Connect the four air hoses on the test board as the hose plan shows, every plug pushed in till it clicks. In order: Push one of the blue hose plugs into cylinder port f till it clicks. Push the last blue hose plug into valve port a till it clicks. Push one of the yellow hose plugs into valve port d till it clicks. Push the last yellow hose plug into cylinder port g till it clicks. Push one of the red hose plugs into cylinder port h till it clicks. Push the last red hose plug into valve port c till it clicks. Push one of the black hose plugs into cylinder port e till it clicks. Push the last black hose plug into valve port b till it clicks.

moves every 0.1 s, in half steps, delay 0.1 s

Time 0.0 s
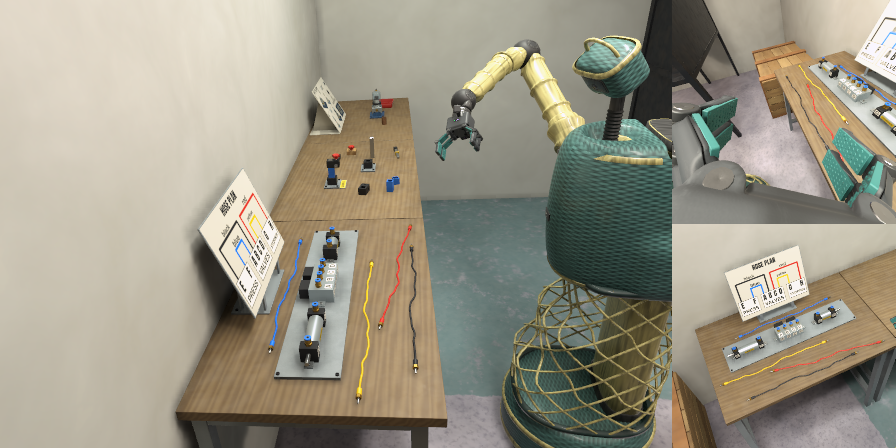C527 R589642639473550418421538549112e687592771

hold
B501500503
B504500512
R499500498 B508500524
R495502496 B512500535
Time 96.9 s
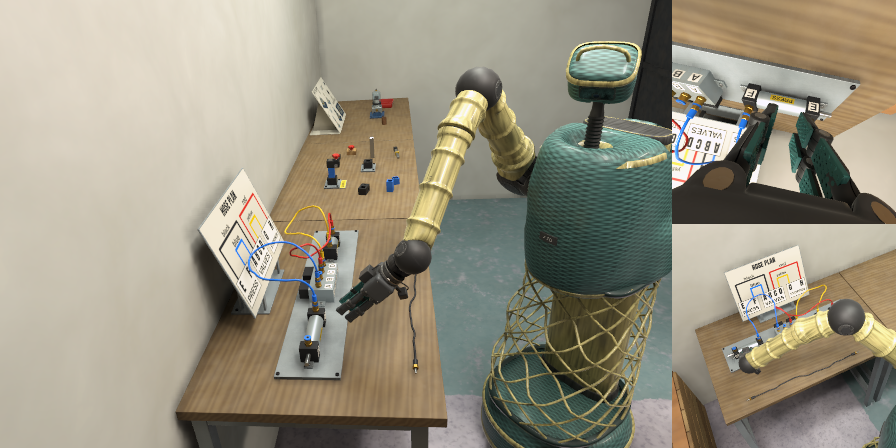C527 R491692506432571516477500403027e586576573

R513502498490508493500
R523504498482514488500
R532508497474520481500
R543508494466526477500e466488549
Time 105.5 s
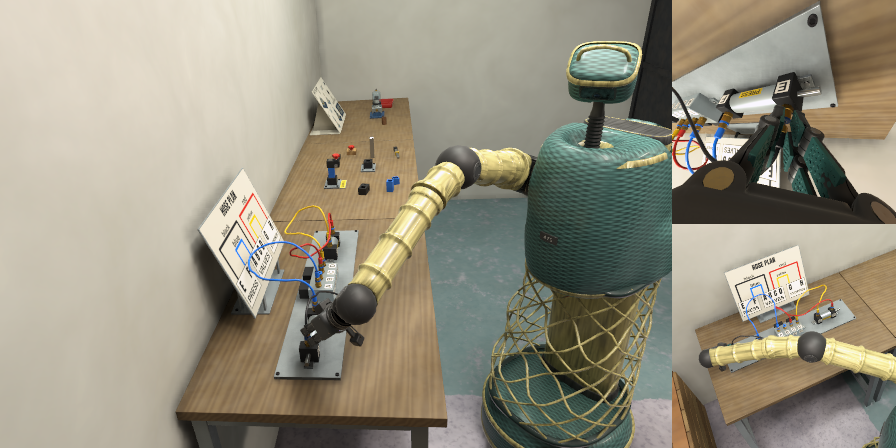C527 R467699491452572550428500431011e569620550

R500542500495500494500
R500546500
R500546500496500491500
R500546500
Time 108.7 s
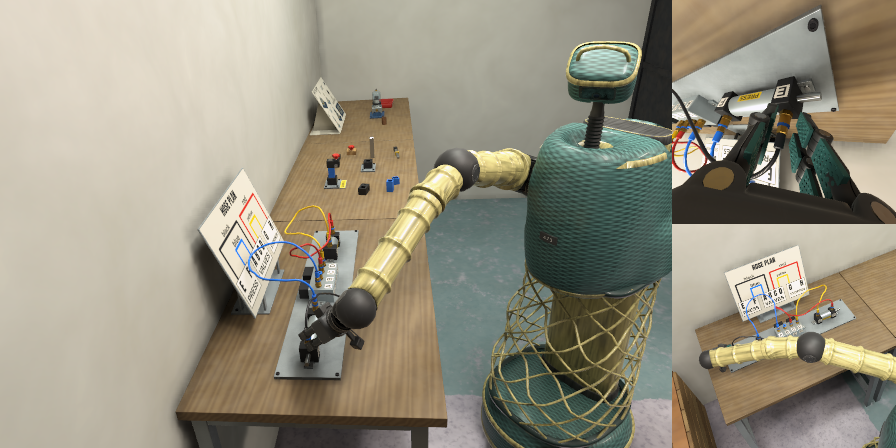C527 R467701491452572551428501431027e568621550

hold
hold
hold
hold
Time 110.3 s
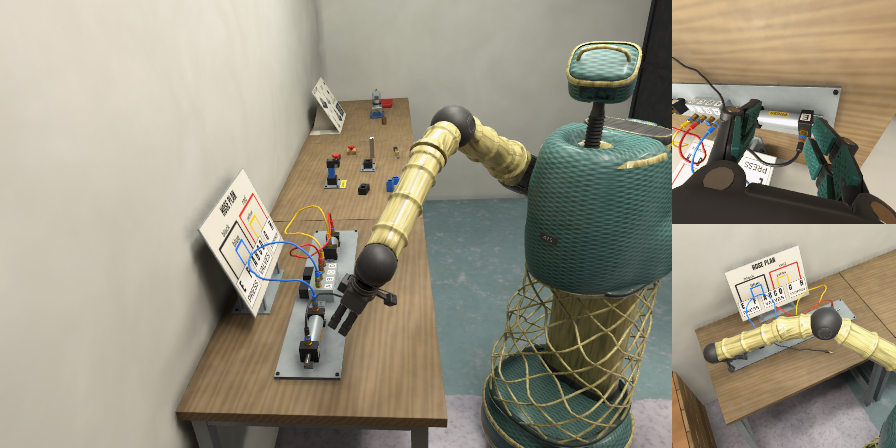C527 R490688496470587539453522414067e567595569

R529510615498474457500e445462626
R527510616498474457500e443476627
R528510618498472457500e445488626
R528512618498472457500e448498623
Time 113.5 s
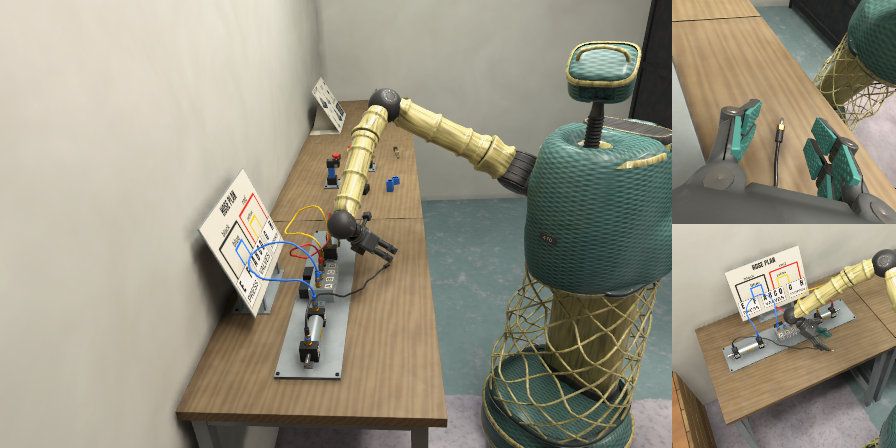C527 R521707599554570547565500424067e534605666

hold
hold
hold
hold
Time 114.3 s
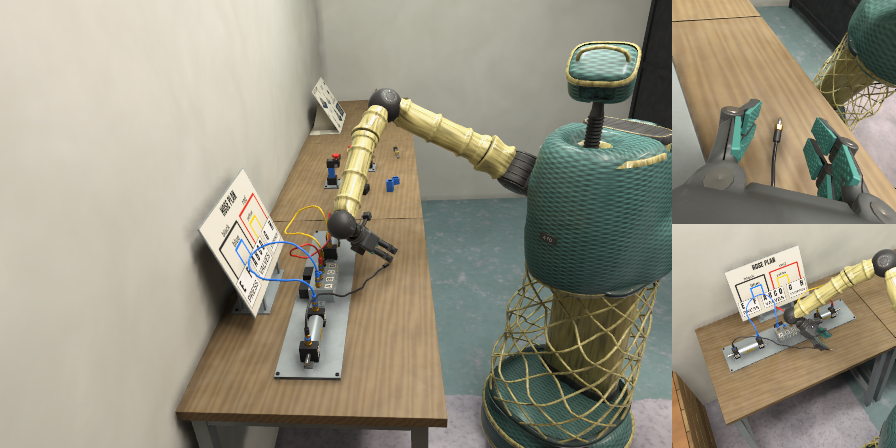C527 R521707599554570547565500424067e534605666

hold
R502506503500498500471
R502516506500496500500
R503530510500492500500
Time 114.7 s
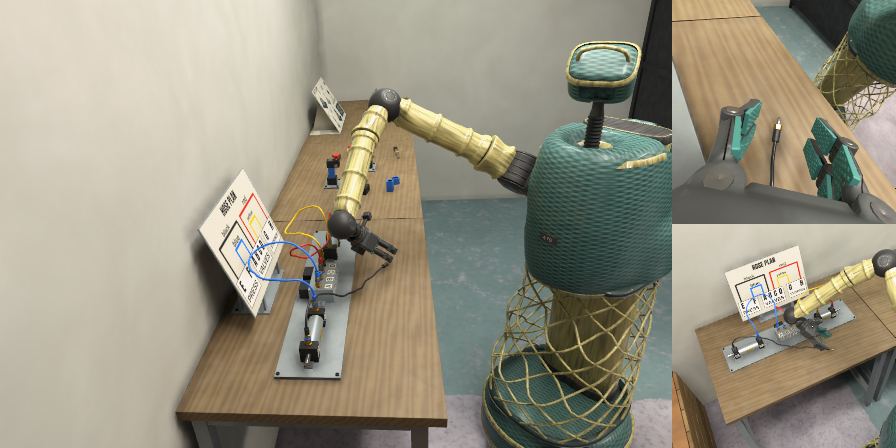C527 R521708600554570547566500425063e533606666

R507538513500492500500
R508536511500494500500
R506528508e494514502
R504518505501498502500e495512504
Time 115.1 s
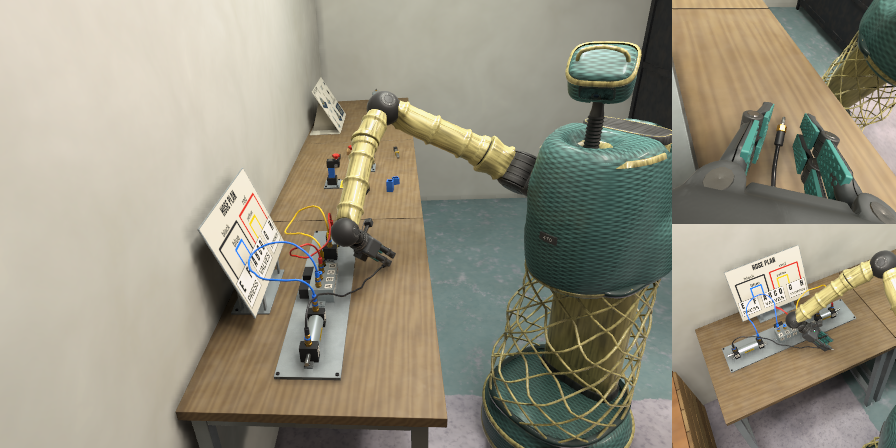C527 R522715602552569550569500428038e532608665

R504510502e497506502
Re498500501
R502500499
hold
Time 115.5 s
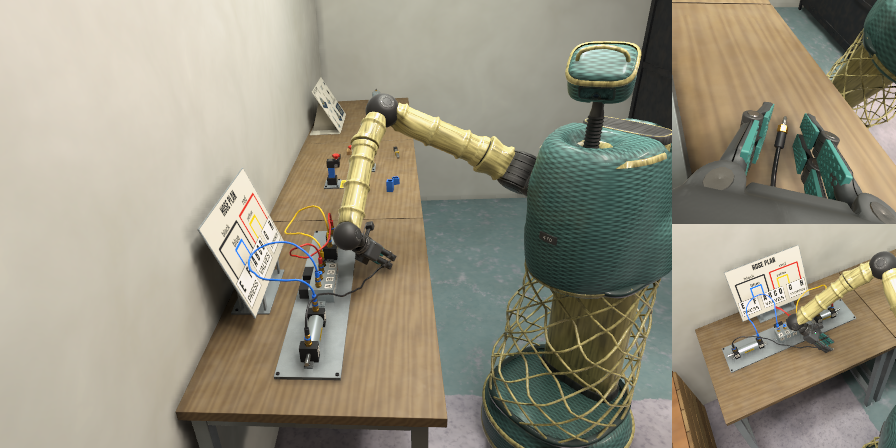C527 R523718603551569550570500429038e531609665

R500500500500500500462
hold
hold
hold
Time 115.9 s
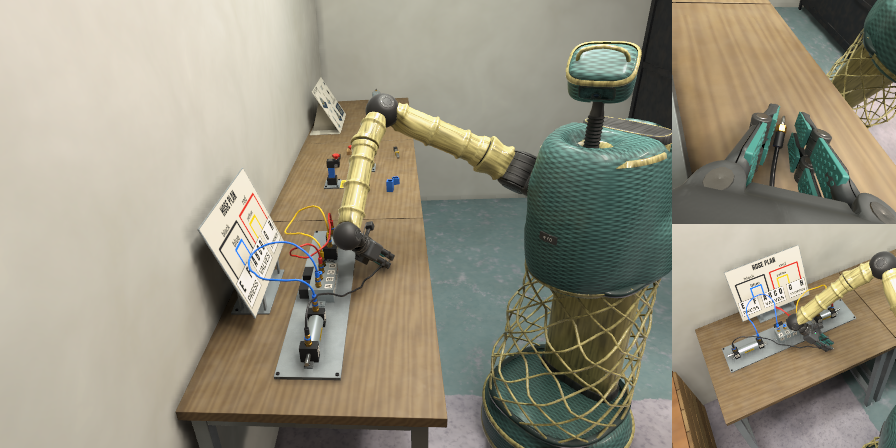C527 R523718603551570550570500429012e531609665

hold
hold
R502490499
R500478500498502501500
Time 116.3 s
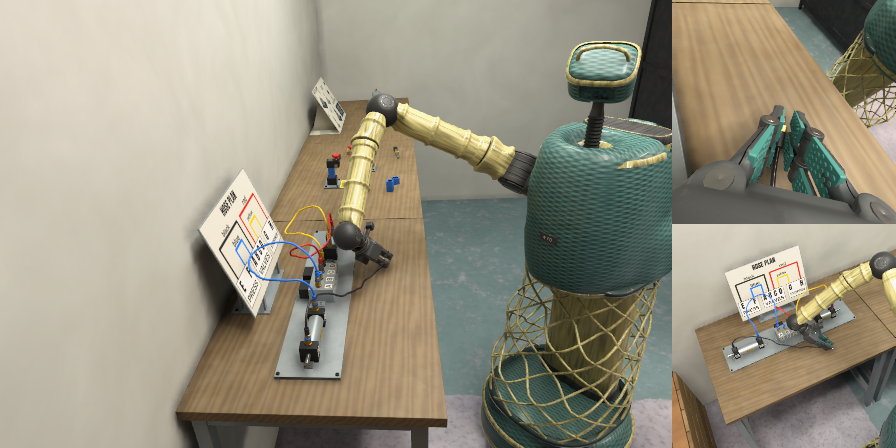C527 R523718603551570550570500429011e531609665

R496458498495504506500
R489438498491510511500
R480418497485516521500e540462565
R473406497478522528500e549464585
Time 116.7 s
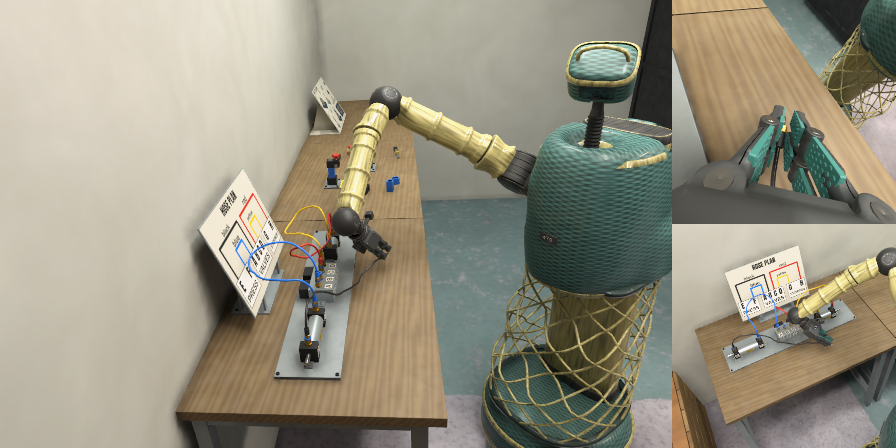C527 R521707603549575544566501425011e535604670

R468400496475526533500e556464595
R462396495472530537500e559468596
R458398493474530539500e557474587
R454400494475530538500e554476572
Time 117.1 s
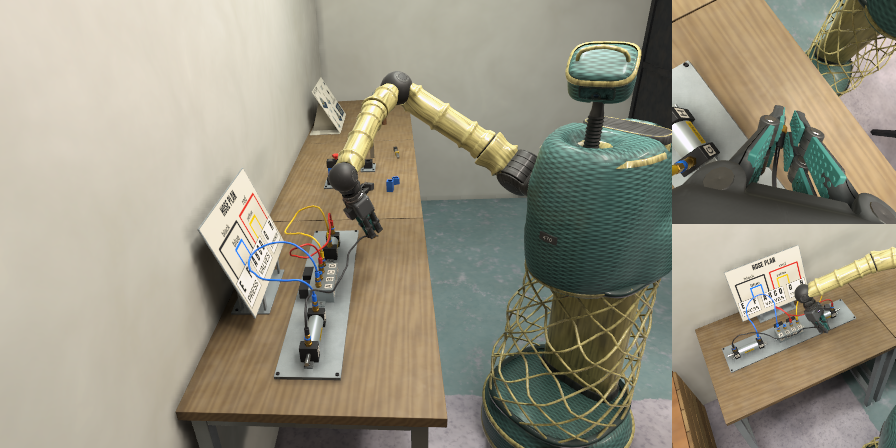C527 R513686602533592519549500413011e547597689

R447402491480532534500e548476549
R439402490485534531500e539472526
R430408489491534526500e528468502
R425408488493534525500e521464485
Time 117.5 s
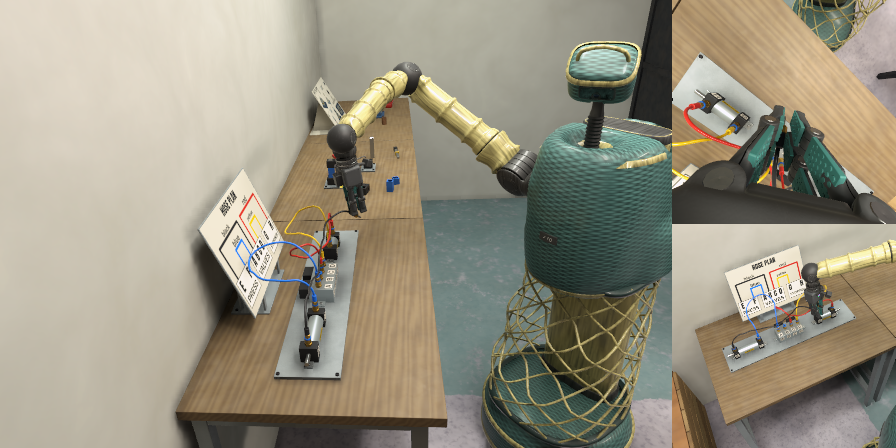C527 R501665600512599501527497404011e557591700

R426418482495532523500
R428428475495530523500
R434456456496526522500e503468449
R441484439498520524500e494472437
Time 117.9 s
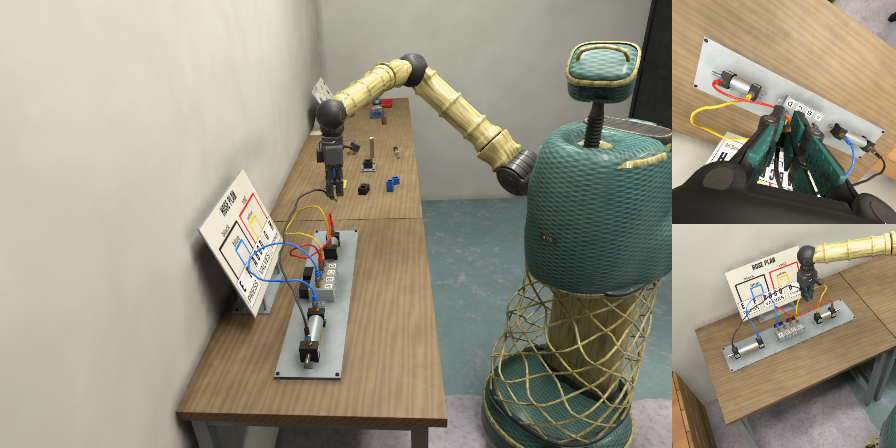C527 R485648596495600495504496400011e561583695

R451518425499516526500e489476429
R464544415500512527500e486478426
R478568425501506532500e492480434
R490586438500504534500e501478443
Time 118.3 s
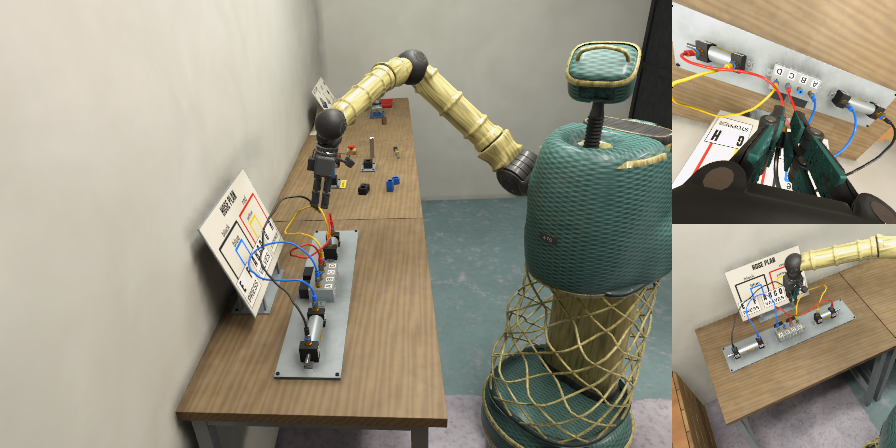C527 R475653580476597497493495400011e558578680

R505602455501502539500e510472446
R514610468502500543500e518466436
R517610476502498543500e519464420
R514602482502498538500e513472409
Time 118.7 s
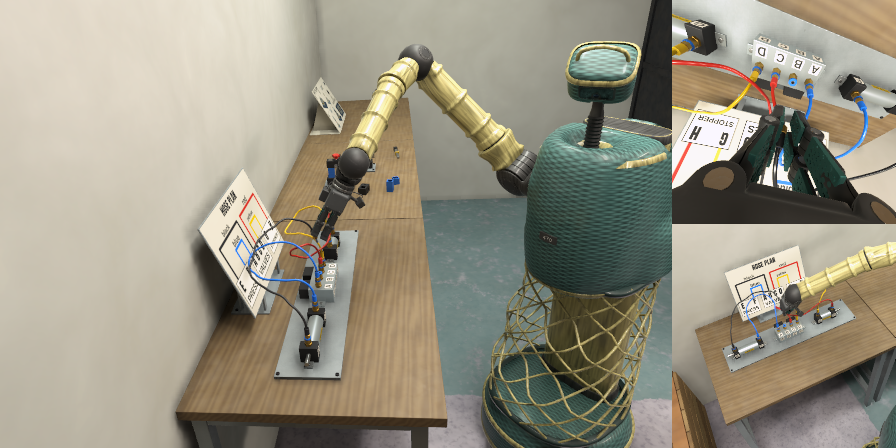C527 R475676571445584498494494400011e561570662

R509584489502498530500e502486417
R504566495502498523500
R502544499501500514500
R500524500500500507500
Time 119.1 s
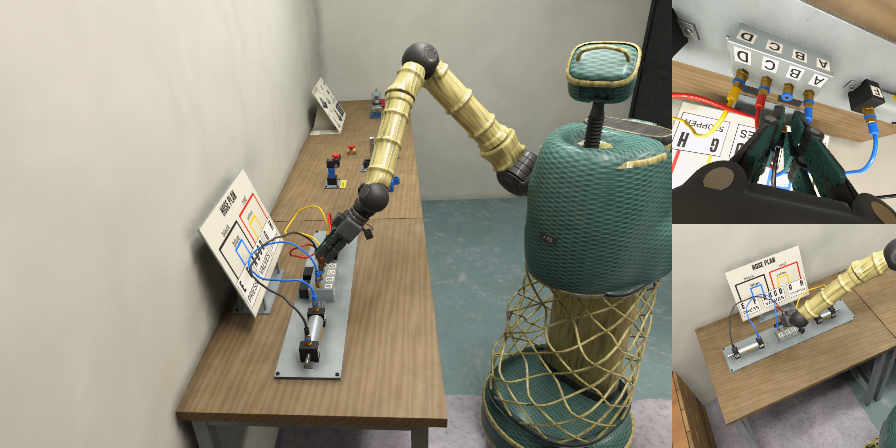C527 R476690569432573499495494400011e561569650

R500510500
hold
hold
hold
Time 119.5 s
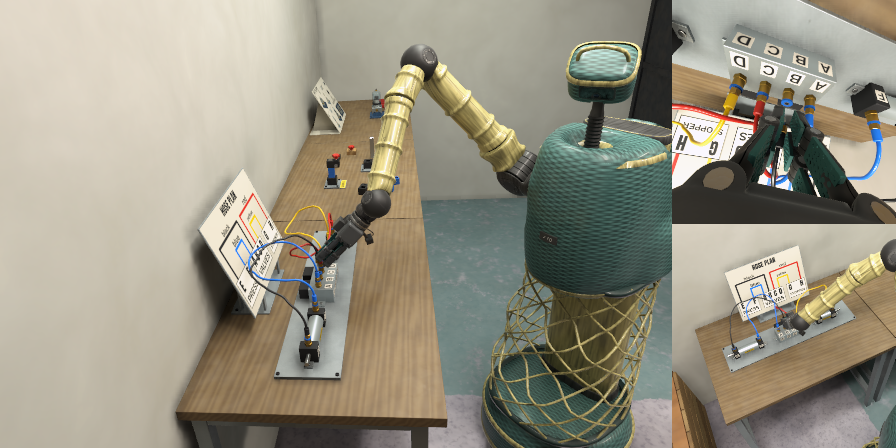C527 R475692569430572499496494400011e560570648

hold
hold
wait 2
R502504499501500502500
R502510499504500502500
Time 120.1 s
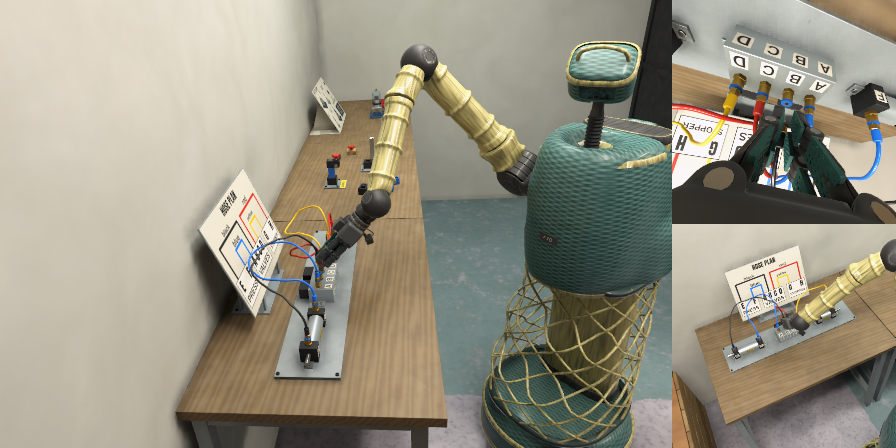C527 R475692569430572499496494400011e560570648

R502516496504500502500
R502520496504500502500
R502520499504500502500
R503518500503500500500
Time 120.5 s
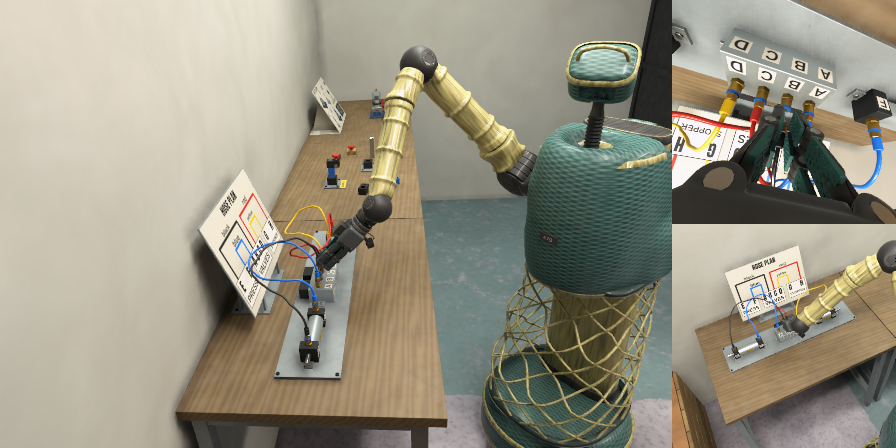C527 R476695569429571500496496400011e558571645

R503520500
R500520500500500497500
R500522500
R500530500501500494500
